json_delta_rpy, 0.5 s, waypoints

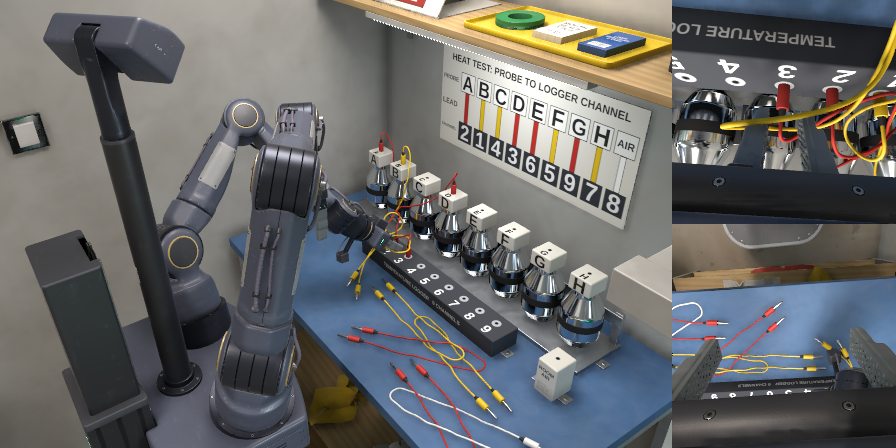R 306 33 346, 0 0 -100, 0 100 0, 110. L 611 128 108, 74 -1 -68, 2 100 0, 25. Base. Camera -215 -931 1030, 44 72 -54, 83 -55 -5

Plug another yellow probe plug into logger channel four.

{"right": {"position": {"x": 0.3, "y": -0.1, "z": -0.4}, "rotation": {"roll": 0.0, "pitch": 0.1, "yaw": 0.0}}, "left": {"position": {"x": -39.5, "y": 19.6, "z": 11.3}, "rotation": {"roll": 0.7, "pitch": 22.8, "yaw": 9.4}, "grip": 0.25}, "base": {"forward": -0.1, "left": 0.1, "turn_left": 0.0}}
